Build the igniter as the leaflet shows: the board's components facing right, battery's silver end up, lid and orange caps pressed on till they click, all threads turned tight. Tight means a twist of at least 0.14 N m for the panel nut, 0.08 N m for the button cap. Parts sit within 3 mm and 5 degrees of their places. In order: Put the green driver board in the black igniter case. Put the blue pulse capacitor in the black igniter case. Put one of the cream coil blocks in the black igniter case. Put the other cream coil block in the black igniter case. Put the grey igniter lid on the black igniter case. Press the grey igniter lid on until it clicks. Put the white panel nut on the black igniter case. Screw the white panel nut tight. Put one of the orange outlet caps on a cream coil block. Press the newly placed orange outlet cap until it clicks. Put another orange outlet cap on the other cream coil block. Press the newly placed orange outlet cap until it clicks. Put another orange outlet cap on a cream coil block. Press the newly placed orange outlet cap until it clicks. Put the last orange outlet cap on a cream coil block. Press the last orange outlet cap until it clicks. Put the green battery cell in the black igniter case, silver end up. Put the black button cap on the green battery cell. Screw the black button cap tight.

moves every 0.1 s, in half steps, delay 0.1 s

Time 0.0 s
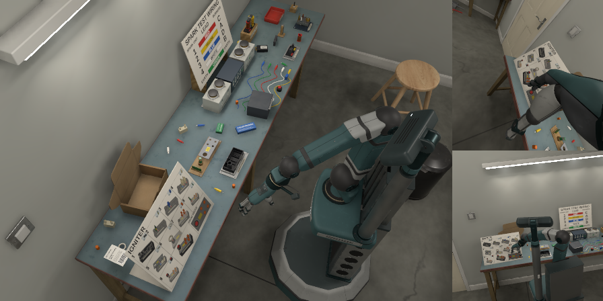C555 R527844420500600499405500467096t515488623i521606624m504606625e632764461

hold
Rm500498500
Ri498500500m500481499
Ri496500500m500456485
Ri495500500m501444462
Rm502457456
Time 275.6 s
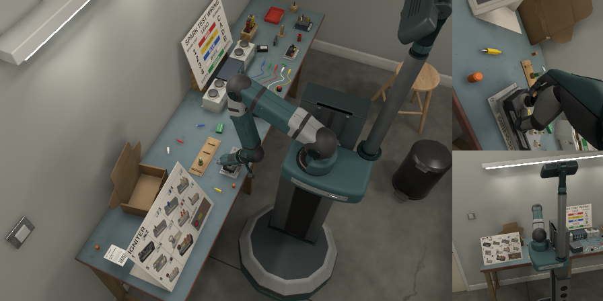C555 R500894501503593538400500510017t516522606i517566607m506544574e509759494

Rt501513496i502487494m500500497
Rt502513496i503486494m500500497
Rm500500497
Rm500500497
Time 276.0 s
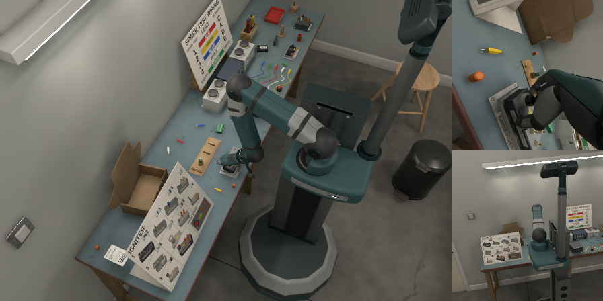C555 R500894501504593538400500510015t517525606i518566607m506544569e509758494

Rm500500497
hold
Rm500500497
R502504499500500500500
R502504499494506500500m500500497
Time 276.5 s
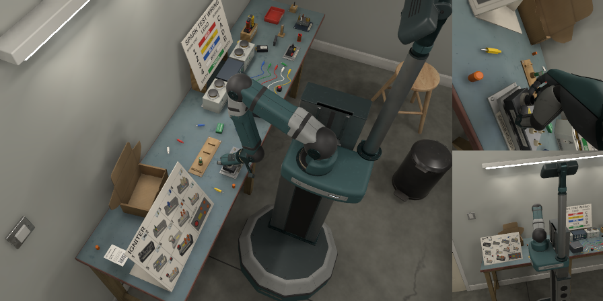C555 R500894501504593538401500510015t517525607i519566607m506544565e509758494

R500504500488514503500
R500504500484518502500
R500504500482522503500m500501499
R502504499482524503500
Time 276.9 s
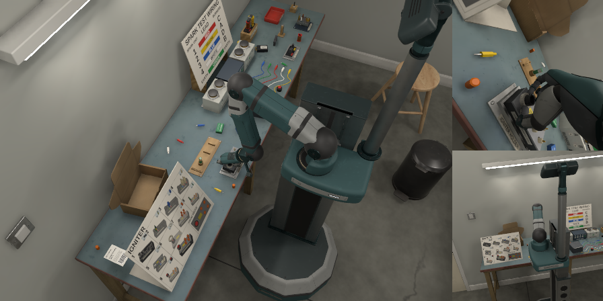C555 R500894501506596527403500522015t515525607i519566607m506544563e510757495

R503504501483524505500
R503504501483524507500
R503504501483526507500
R503504501483526507500
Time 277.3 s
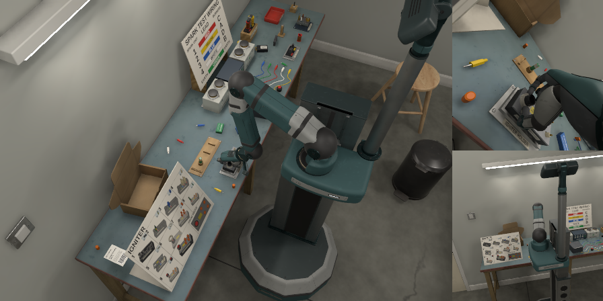C555 R500895500505599514408499539015t514525607i519566607m506545563e511756495

R503504503483526507500
R503504503484528508500
R503504503484528508500
R503504503484526508500t506512494i500486494
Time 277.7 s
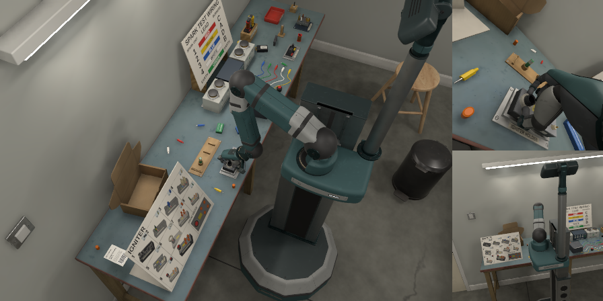C555 R500895500500600501417499555015t513525607i519566607m506545563e511756497

R504504500487526510500
R504504500487526511500
R505504502485526512500
R506504504487524510500
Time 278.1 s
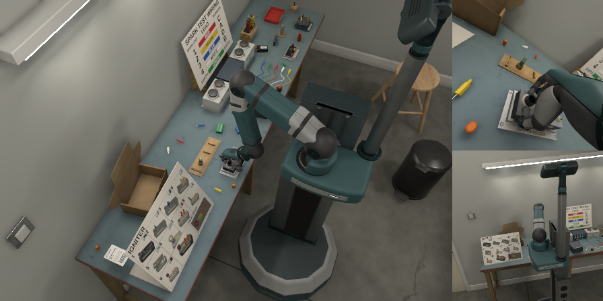C555 R500895499491599492428499569016t513525607i517567608m506545563e512757497

R506504504488522509500
hold
hold
hold
